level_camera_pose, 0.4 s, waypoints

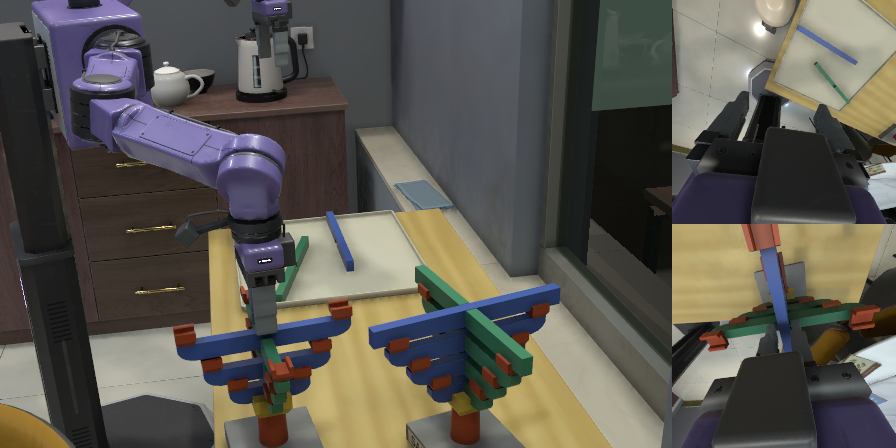R -119 549 991, 0 100 0, 27 0 -96, 22. L -152 370 1833, 0 100 0, 41 0 -91, 94. Base. Camera 772, -2 39 92, 100 4 0
R470637498500600500527500404022 L462593708500600500541500409094 B500500500

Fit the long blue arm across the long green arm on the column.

R470637498500600500527500404000
